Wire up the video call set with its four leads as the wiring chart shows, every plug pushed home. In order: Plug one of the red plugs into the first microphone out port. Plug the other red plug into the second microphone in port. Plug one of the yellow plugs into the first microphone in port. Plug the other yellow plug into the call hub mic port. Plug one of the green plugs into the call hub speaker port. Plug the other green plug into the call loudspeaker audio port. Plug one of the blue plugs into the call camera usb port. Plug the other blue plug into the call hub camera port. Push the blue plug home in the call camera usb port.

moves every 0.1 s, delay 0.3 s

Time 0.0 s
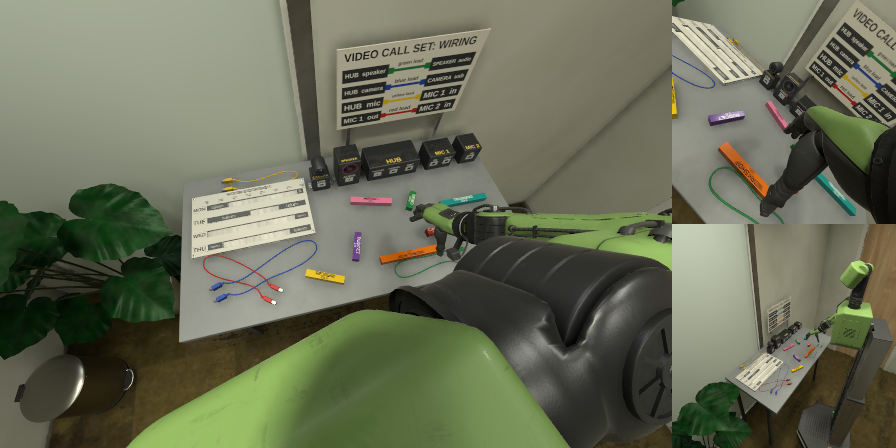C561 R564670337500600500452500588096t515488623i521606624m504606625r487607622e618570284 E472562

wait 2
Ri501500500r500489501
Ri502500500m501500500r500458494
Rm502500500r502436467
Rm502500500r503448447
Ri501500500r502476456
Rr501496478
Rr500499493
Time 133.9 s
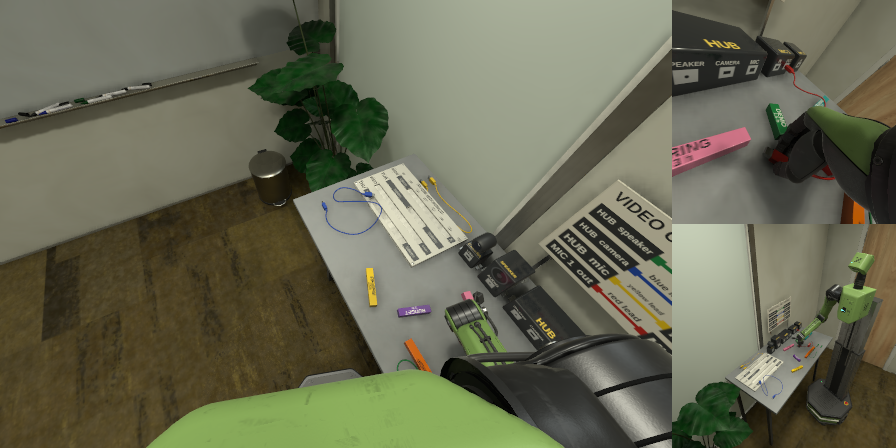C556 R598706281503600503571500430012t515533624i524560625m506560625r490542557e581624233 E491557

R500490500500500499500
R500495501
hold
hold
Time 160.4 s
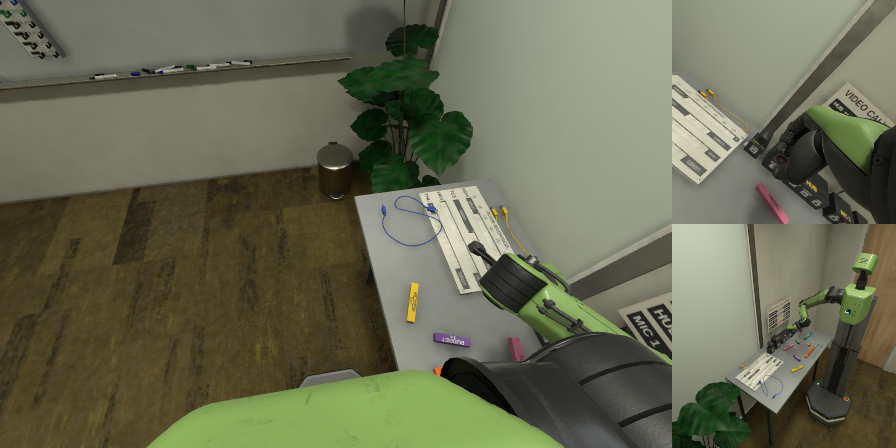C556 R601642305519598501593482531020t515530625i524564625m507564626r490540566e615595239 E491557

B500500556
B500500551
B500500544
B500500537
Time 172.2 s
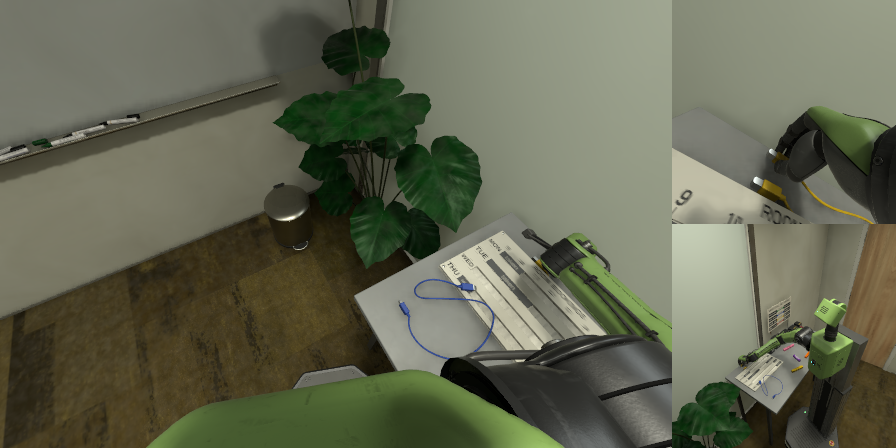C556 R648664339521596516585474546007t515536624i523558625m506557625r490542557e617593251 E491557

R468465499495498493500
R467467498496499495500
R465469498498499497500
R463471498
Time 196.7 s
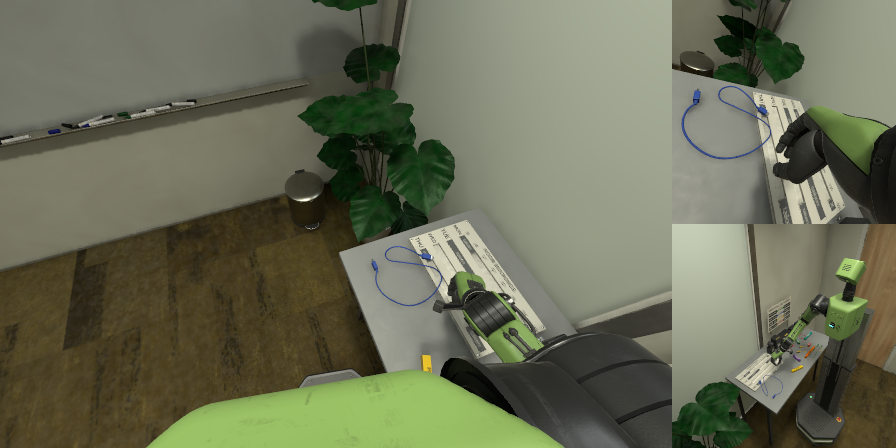C556 R579678312503600495532504595015t515532624i523562625m506562626r490540566e598610222 E491557

B500500417
B500500418
B500500418
B500500420
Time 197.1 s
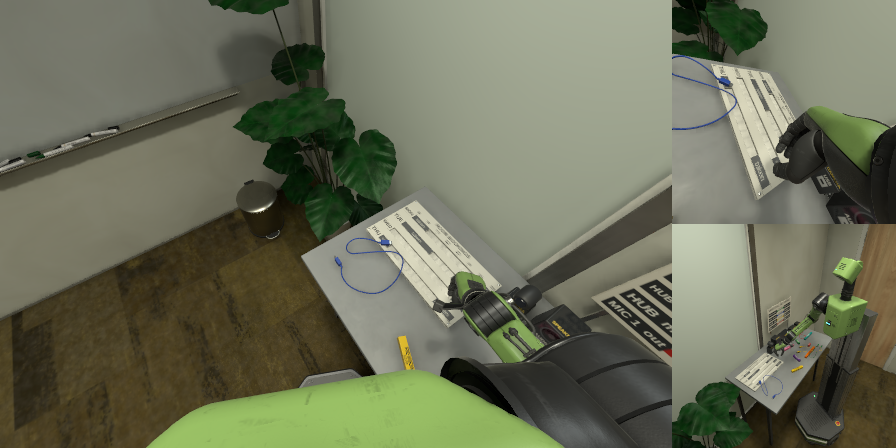C556 R579678312502600495533504594015t515532624i523562625m506562626r490540566e598610222 E491557

B500500422
B500500426
B500500431
B500500437
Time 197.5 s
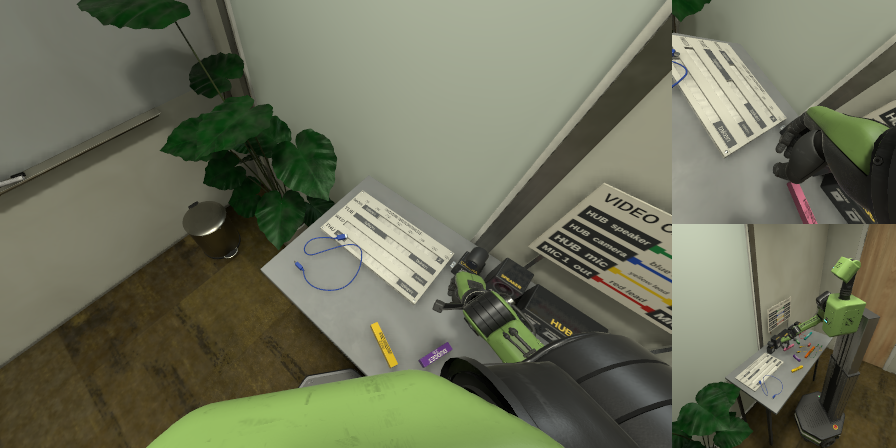C556 R579678312502600495533504594015t515532624i523562625m506562626r490540566e598610222 E491557

B500500442
B500500448
B500500457
B500500465
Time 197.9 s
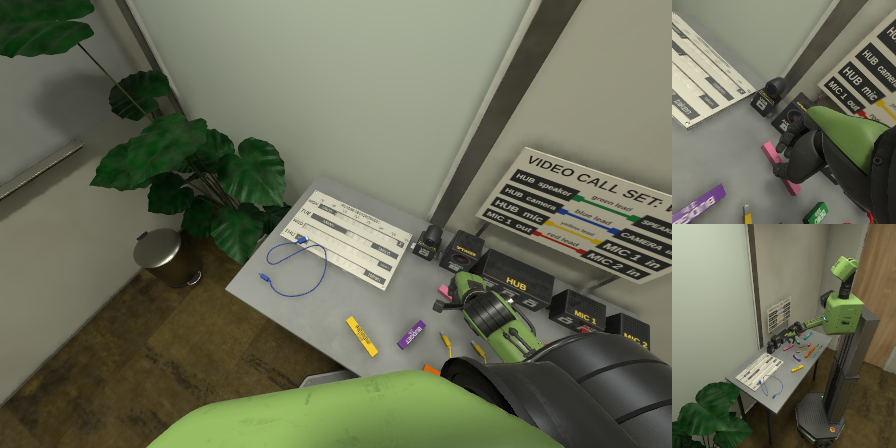C556 R579678312502600495533504594015t515532624i523562625m506562626r490540566e598610223 E491557

R499500501 B500500473
B500500481
B500500490
hold
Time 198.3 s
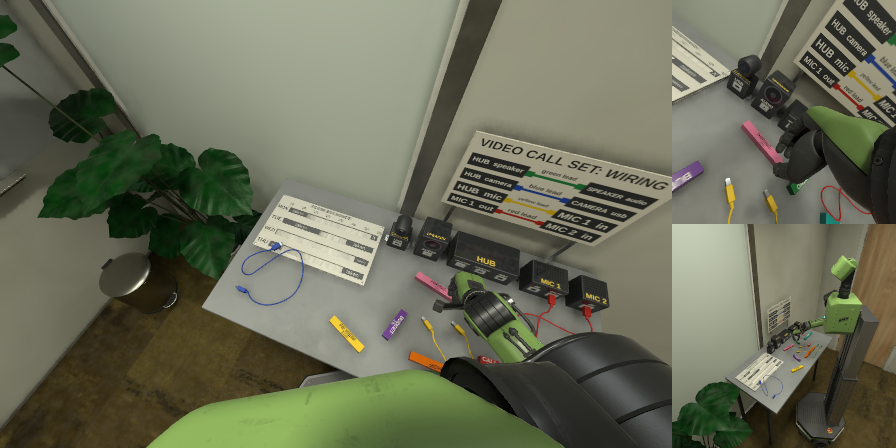C556 R579678312502600495533504594015t515532624i523562625m506562626r490540566e598610224 E491557

hold
hold
R506508493498507502500 B500500500
R513516486497514504500
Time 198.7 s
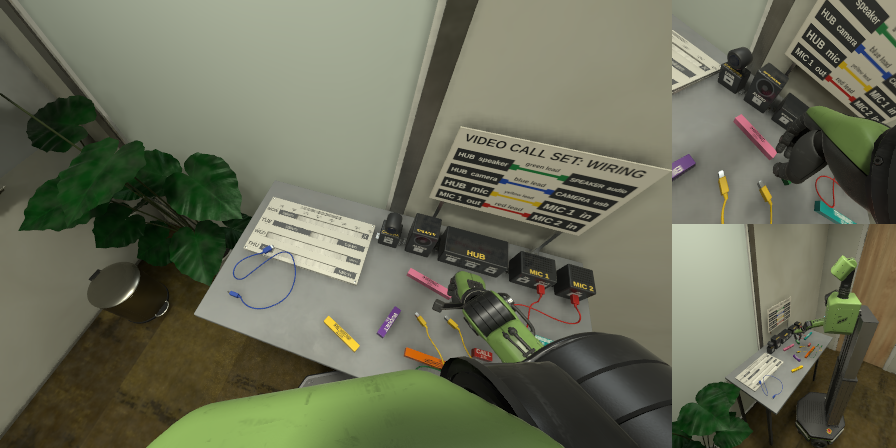C556 R579678312502600495533504594015t515532624i523562625m506562626r490540566e598610225 E491557

R516520483496517504500
R516521482496518503500
R515522482496518503500
R515523483496518503500
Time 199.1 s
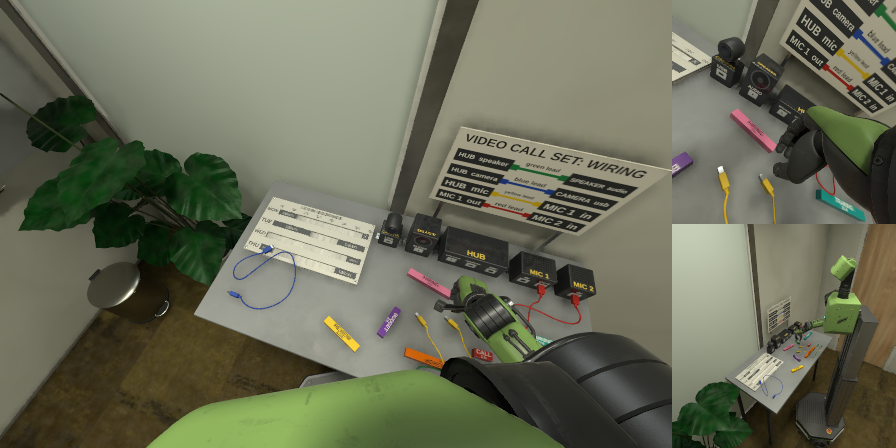C556 R582682308498600492545508589015t515532624i523562625m506562626r490540566e598610224 E491557

R514524485497517503500
R512524487498516503500
R508517492498512502500
R504509497499507501500
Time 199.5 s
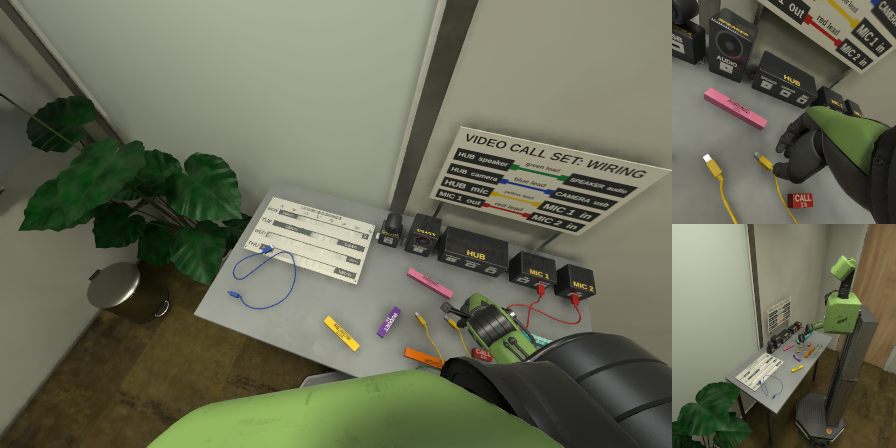C556 R588692301491599488567515573015t515532624i523562625m506562626r490540566e596611222 E491557

hold
hold
R500500500
hold
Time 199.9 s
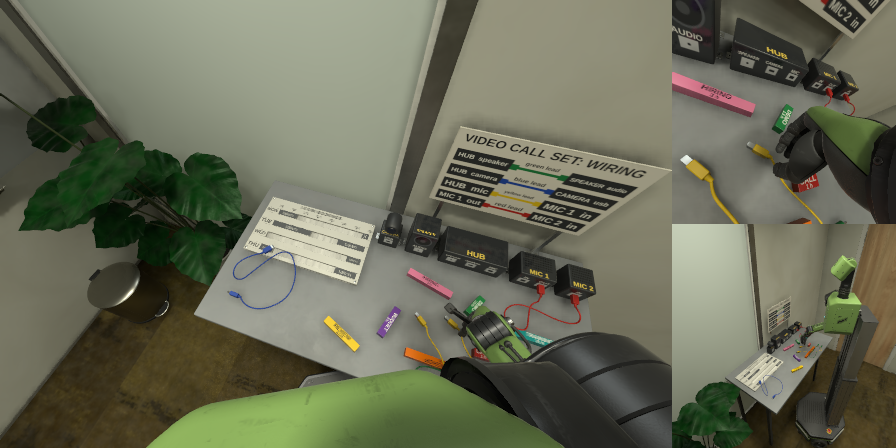C556 R591699298486598488577518561015t515532624i523562625m506562626r490540566e594613223 E491557

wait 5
R499505517499498499500
R498511531498496498500
R498512525
R500509510
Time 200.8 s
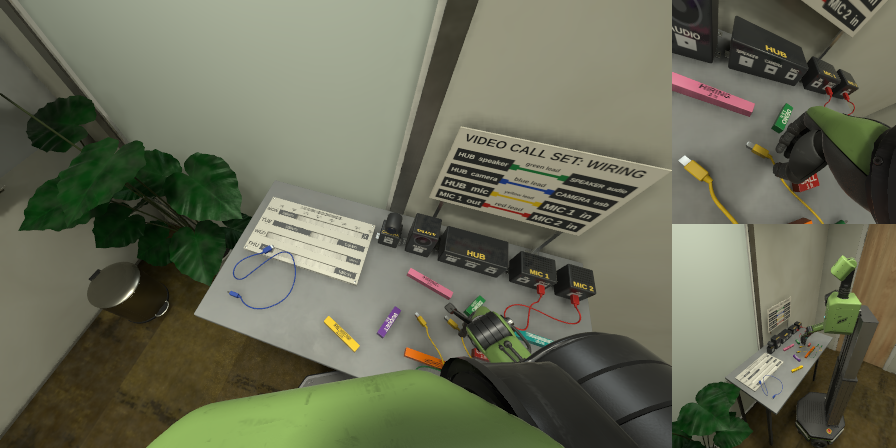C556 R591699298487598488576518562015t515532624i523562625m506562626r490540566e592615225 E491557

R501507500500500501500
R501505498
R500504499
R500504500
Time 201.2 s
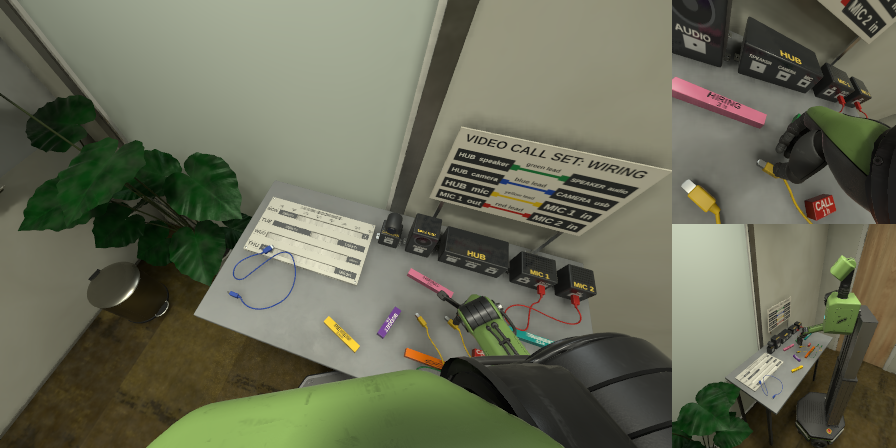C557 R591704306488598485575519564015t515532624i523562625m506562626r490540566e588619230 E491557

R500503498t500499501
R499503496t501498501
R499503495500500501500t502497501
R499502495t502499500
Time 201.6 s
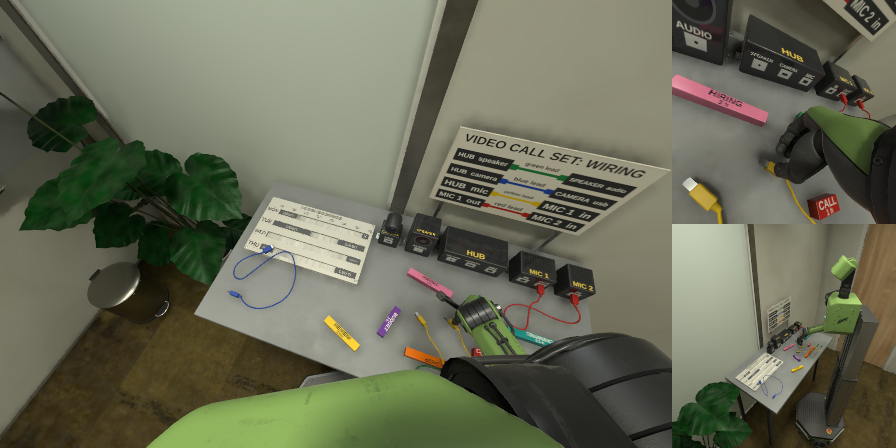C556 R590705307487598486574519564013t513534624i523562625m506562626r490540566e588620231 E491557

R498502495500500501500t502499500
R497503495
R497503496500499501500
R497503496
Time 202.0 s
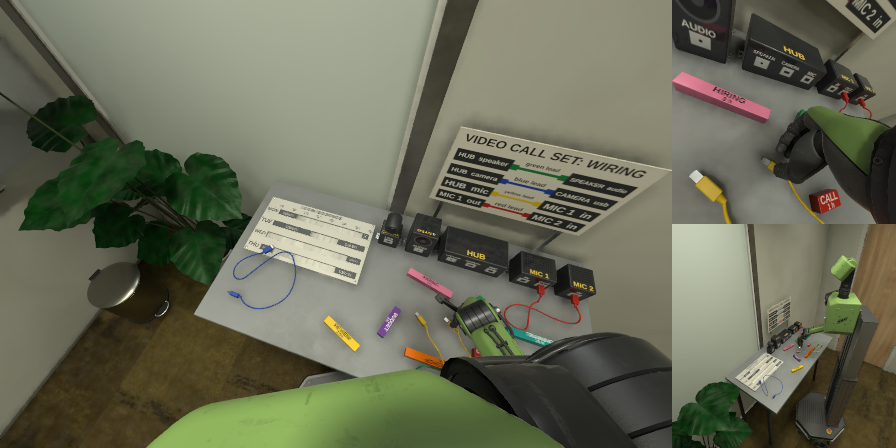C556 R588705305486598486574520564016t515531624i523562625m506562626r490540566e587620229 E491557

R497504496500500501500
R497504497500500501500t500501500
R497503498t500502500
R498502498
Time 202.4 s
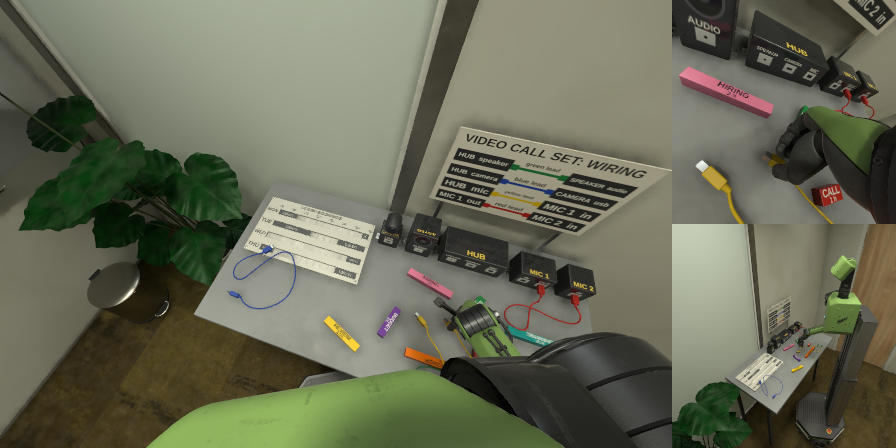C556 R587706303485598485573521565017t516530624i523562625m506562626r490540566e586620228 E491557

hold
Rt499502500i501499500
Rt499502500
hold
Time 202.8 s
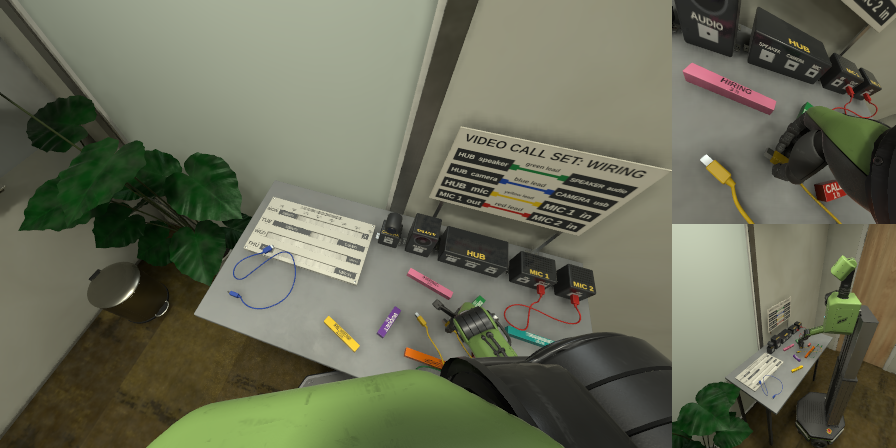C556 R586707302484598485573522565017t516531625i523562625m506562626r490540566e586620228 E491557

Rt500503499
hold
Rt500504499m500497500
Rt500502500m500494500
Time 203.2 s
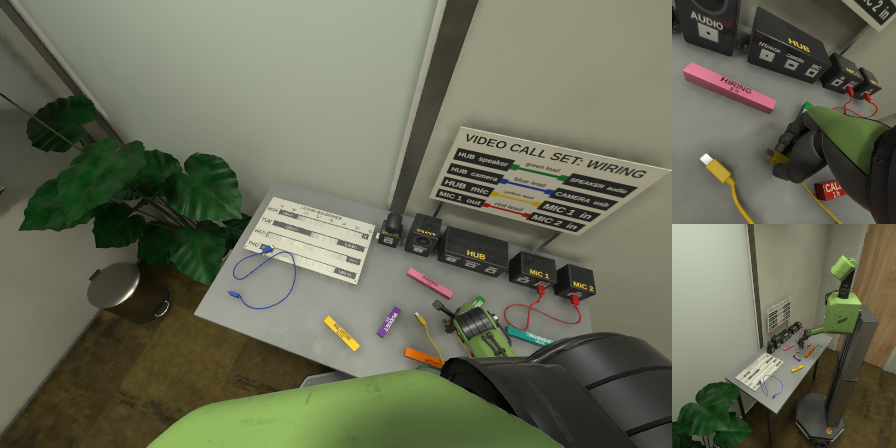C556 R586707302484598485573522565016t515531625i524561625m506562626r490540566e586620227 E491557

Ri499499500m500499499
Rt501511497i499496499m500497498r500500499
Rt502520493i498492497m500494496r500500497
Rt502524491i498490497m499491496
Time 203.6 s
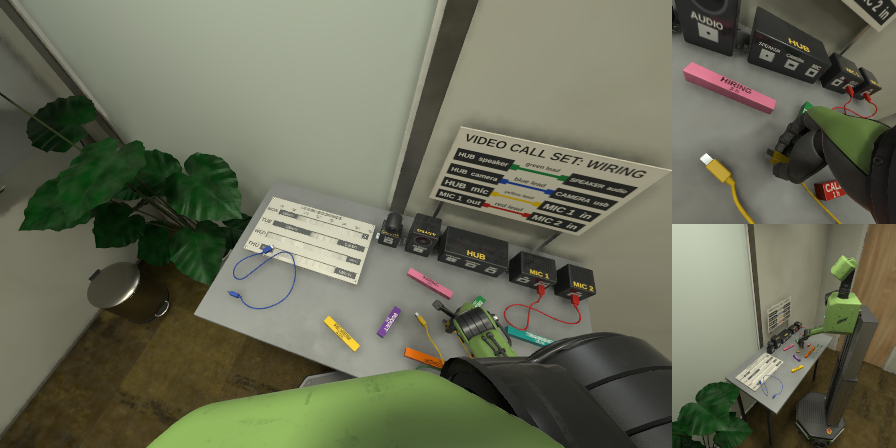C556 R586707302484598485573522565015t515530625i524561625m506560626r490540566e586620227 E491557

Rt502522492m499490496r500500497
Ri499489497r500500497
hold
Rr500501497
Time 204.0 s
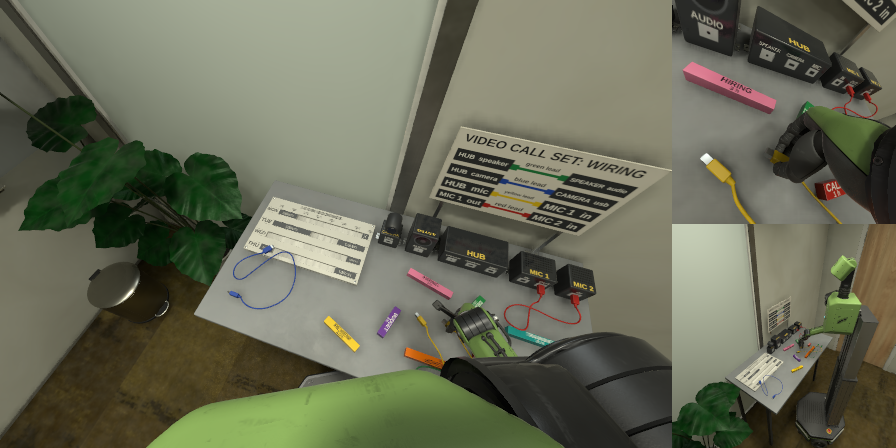C556 R586707302484598485573522565012t515533624i523561625m506561625r490540563e586620227 E491557

hold
Ri498490496r500501497
R499498500
R499494500
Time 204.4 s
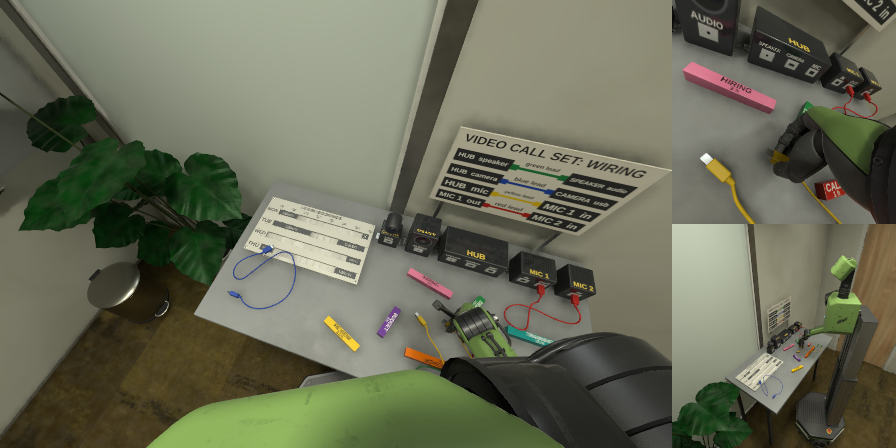C556 R586707302484598485573522565012t515533624i524560625m506560625r490541560e586620228 E491557

R500487500500500499500r500501499
R500481500
R499483500500500499500
R499488500500500499500r500501499
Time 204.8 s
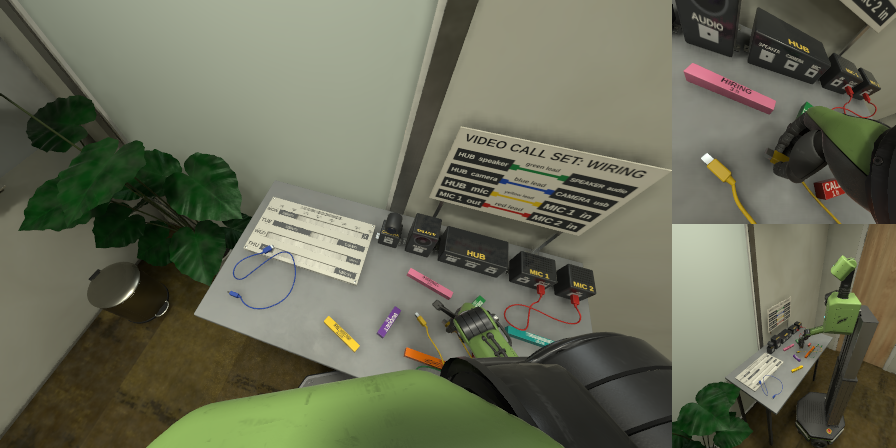C556 R586705302484598485573521565012t515533624i524560625m506560625r490541557e587619227 E491557

R499493500
hold
hold
hold
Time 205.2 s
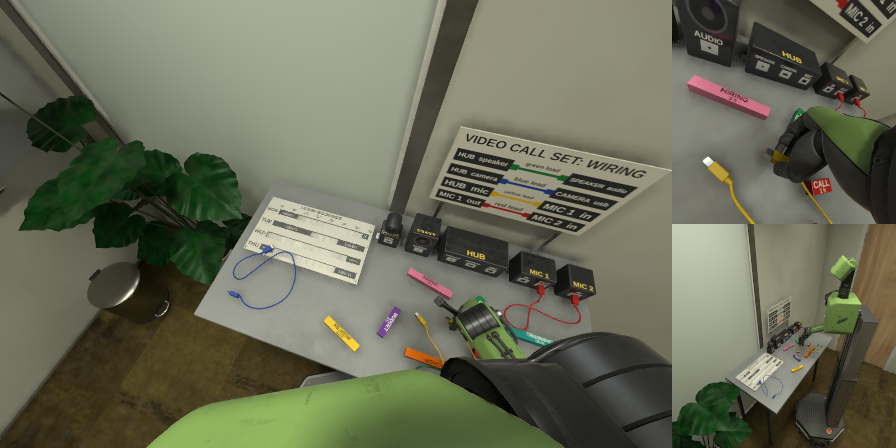C556 R586699302486598486573520565012t515533624i524560625m506560625r490543556e589617225 E491557

hold
hold
R500500501
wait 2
R501479499500496497500
R503457497500492494500
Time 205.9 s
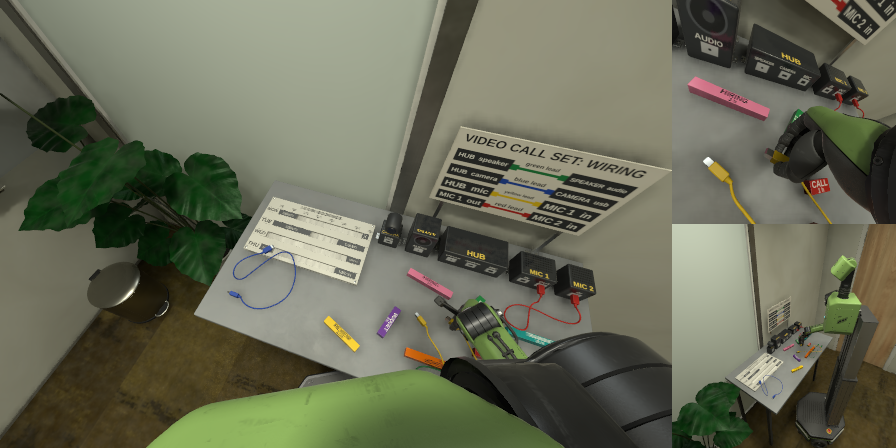C556 R586699302486598486573520565012t515533624i524560625m506560625r490543556e589617226 E491557

R506450496498491491500
R508451495496493490500
R511451495495495488500
R514453494494496487500
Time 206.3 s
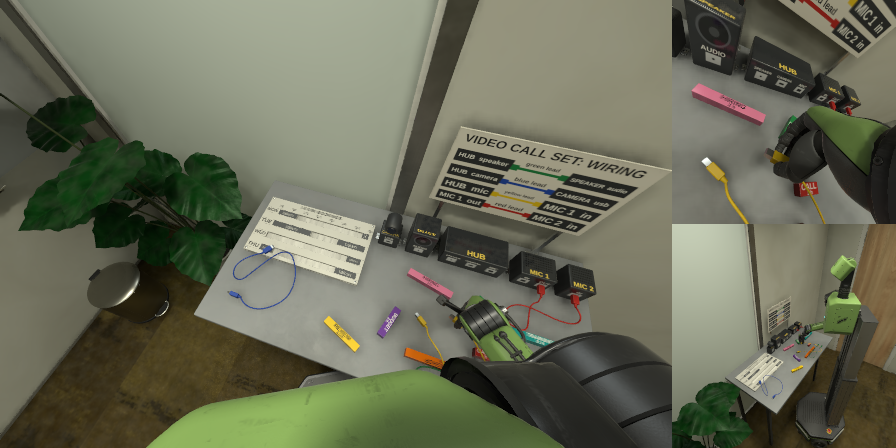C556 R587687301493599485569516570012t515533624i524560625m506560625r490543556e598610224 E491557

R517455493494497485500
R521458492493497484500
R526465495494498484500
R529474498495500485500
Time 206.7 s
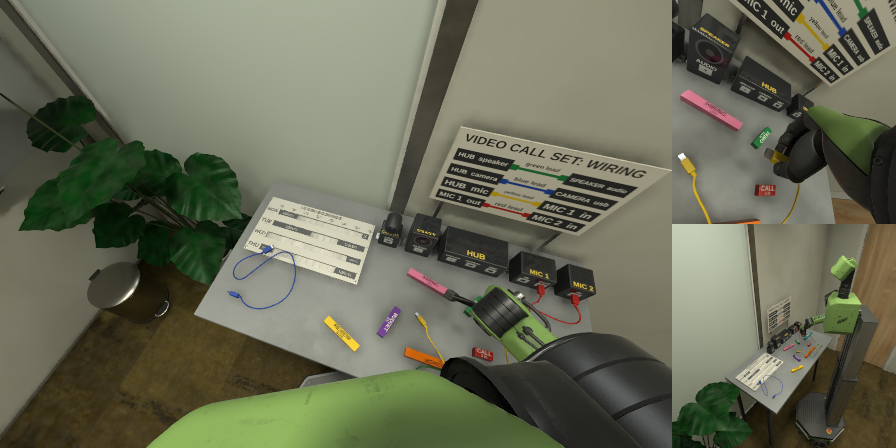C556 R593666299513597478566508575012t515533624i524560625m506560625r490543556e610600228 E491557

R523487502497502490500
R513498505
R506501503500501498500
hold
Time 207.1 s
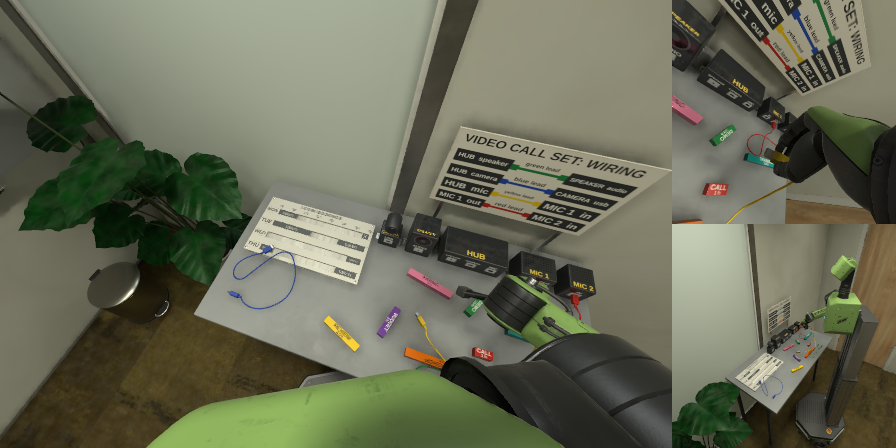C556 R605653297534590472566499575012t515533624i524560625m506560625r490543556e617591235 E491557

hold
hold
hold
B500500506
